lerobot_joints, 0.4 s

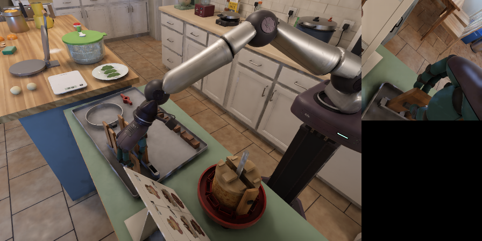R joints 41 70 31 53 -9 31 -37, 725 -266 1004, 0 0 -100, 99 11 0, 22, tips 15 28 124, 24 65 126, 6 66 125, -10 40 66, -21 39 60. Torso joints 831. Base. Camera 852 142 1536, -45 -60 -66, -82 58 4
{"j1.pos": 41.4, "j2.pos": 70.1, "j3.pos": 31.3, "j4.pos": 53.1, "j5.pos": -9.0, "j6.pos": 31.1, "j7.pos": -37.4, "grip.pos": 23, "thumb_x.pos": 14.8, "thumb_y.pos": 28.0, "thumb_z.pos": 124.3, "index_x.pos": 23.7, "index_y.pos": 65.3, "index_z.pos": 125.8, "middle_x.pos": 6.5, "middle_y.pos": 65.6, "middle_z.pos": 125.3, "ring_x.pos": -9.7, "ring_y.pos": 40.2, "ring_z.pos": 65.9, "little_x.pos": -21.5, "little_y.pos": 38.6, "little_z.pos": 59.7, "t1.pos": 831.0, "forward.pos": 0.0, "left.pos": 0.0, "turn_left.pos": 0.0}

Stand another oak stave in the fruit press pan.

{"j1.pos": 41.4, "j2.pos": 70.1, "j3.pos": 31.3, "j4.pos": 53.1, "j5.pos": -9.0, "j6.pos": 31.1, "j7.pos": -37.4, "grip.pos": 7, "thumb_x.pos": 14.8, "thumb_y.pos": 35.4, "thumb_z.pos": 124.3, "index_x.pos": 23.8, "index_y.pos": 53.9, "index_z.pos": 125.9, "middle_x.pos": 6.5, "middle_y.pos": 56.9, "middle_z.pos": 125.4, "ring_x.pos": -9.9, "ring_y.pos": 39.9, "ring_z.pos": 65.1, "little_x.pos": -20.9, "little_y.pos": 39.4, "little_z.pos": 59.0, "t1.pos": 831.0, "forward.pos": 0.0, "left.pos": 0.0, "turn_left.pos": 0.0}
